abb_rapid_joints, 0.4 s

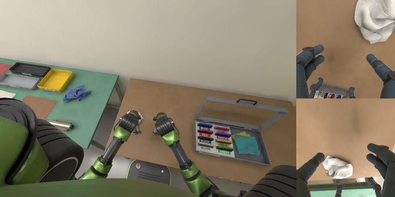R joints -41 -13 118 -21 -69 -134, 379 11 989, 2 17 -98, -100 1 -2, 85, tips 0 -52 145, 12 50 146, -12 50 147. L joints -20 -25 128 -18 -67 -140, 363 135 990, 4 -14 -99, 96 27 -1, 84, tips 0 51 146, 12 -50 147, -12 -50 146. Torso joints 784. Base. Camera 99 13 1775, 52 10 -85, 19 -98 0
T_ROB_R: MoveAbsJ [-40.8,-12.5,118.2,-20.7,-69.0,-134.3], vmax, fine, tool0;
T_ROB_R: g_MoveTo 84.6;
T_ROB_R: Set_thumb [0.0,-51.7,145.3];
T_ROB_R: Set_index [11.5,50.1,146.5];
T_ROB_R: Set_middle [-11.5,49.8,146.9];
T_ROB_L: MoveAbsJ [-19.6,-24.8,128.1,-17.6,-66.7,-139.8], vmax, fine, tool0;
T_ROB_L: g_MoveTo 84.4;
T_ROB_L: Set_thumb [0.0,51.2,145.6];
T_ROB_L: Set_index [11.5,-50.4,146.9];
T_ROB_L: Set_middle [-11.5,-50.4,146.5];
Set_torso [783.7];
Set_base [0.0,0.0,0.0];

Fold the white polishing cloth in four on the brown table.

T_ROB_R: MoveAbsJ [-41.3,-5.8,113.2,-22.1,-72.5,-134.8], vmax, fine, tool0;
T_ROB_R: g_MoveTo 84.8;
T_ROB_R: Set_thumb [0.0,-51.1,145.8];
T_ROB_R: Set_index [11.5,50.0,147.1];
T_ROB_R: Set_middle [-11.5,49.8,146.8];
T_ROB_L: MoveAbsJ [-10.6,-22.0,127.5,-20.8,-71.5,-140.0], vmax, fine, tool0;
T_ROB_L: g_MoveTo 85.0;
T_ROB_L: Set_thumb [0.0,51.4,145.6];
T_ROB_L: Set_index [11.5,-50.4,146.8];
T_ROB_L: Set_middle [-11.5,-50.7,146.5];
Set_base [0.0,-0.3,0.0];
